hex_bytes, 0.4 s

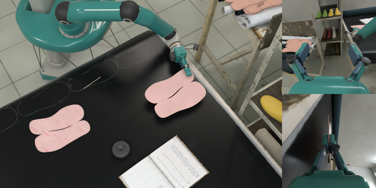R 233 1555 1022, 34 11 -93, 4 -99 -11, 1. L 158 1368 1568, 60 7 -80, -80 17 -58, 96. Camera 2357, 1 86 51, 100 -1 0

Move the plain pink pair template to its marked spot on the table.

6B97B4A4288B7FF7F7FF4800800800800800800000
